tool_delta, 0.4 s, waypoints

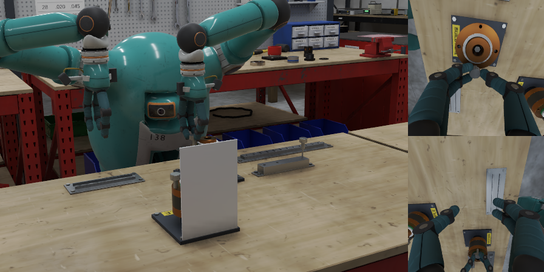R -245 294 1211, 0 100 -1, -45 1 89, 61, tips 0 -40 146, 12 38 147, -12 38 147. L -31 339 1310, 0 100 0, 51 0 -86, 11, tips 0 15 145, 12 -13 146, -12 -14 146. Base. Camera 1320, 0 26 97, 100 2 0

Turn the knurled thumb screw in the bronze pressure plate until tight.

R499500501500500500501t500499500i500500500m500501500 L498499500500500605489t500489495i500507497m500509496 B500500500
